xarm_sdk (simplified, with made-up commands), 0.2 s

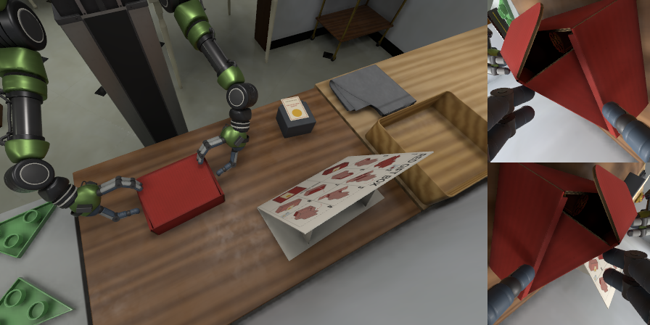R 392 -133 112, 23 87 -44, -49 49 72, 65, tips 0 -42 145, 12 40 146, -12 41 147. L 387 109 111, 27 -86 -44, 47 51 -72, 65, tips 0 42 146, 12 -40 146, -12 -41 147. Base. Camera 710 39 736, -40 24 -88, 46 89 3
right.set_servo_cartesian([392.4, -132.7, 111.9, 121.3, 32.5, -176.5])
right.set_gripper_position(440)
right.move_thumb(0.0, -41.9, 145.1)
right.move_index(11.5, 40.5, 146.4)
right.move_middle(-11.5, 40.6, 146.6)
left.set_servo_cartesian([386.6, 108.9, 111.4, -121.3, 32.7, 179.0])
left.set_gripper_position(438)
left.move_thumb(0.0, 41.6, 145.7)
left.move_index(11.5, -40.5, 146.4)
left.move_middle(-11.5, -40.6, 146.9)
base.move(0.0, 0.0, 0.0)

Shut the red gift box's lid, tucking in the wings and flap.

right.set_servo_cartesian([394.6, -133.3, 117.1, 119.4, 28.5, -178.5])
right.set_gripper_position(438)
right.move_thumb(0.0, -42.1, 145.2)
right.move_index(11.5, 39.4, 145.8)
right.move_middle(-11.5, 40.1, 146.6)
left.set_servo_cartesian([389.1, 109.5, 116.6, -119.3, 28.7, 181.1])
left.set_gripper_position(432)
left.move_thumb(0.0, 41.6, 145.8)
left.move_index(11.5, -38.6, 147.4)
left.move_middle(-11.5, -40.8, 146.5)
base.move(0.1, 0.0, 0.0)
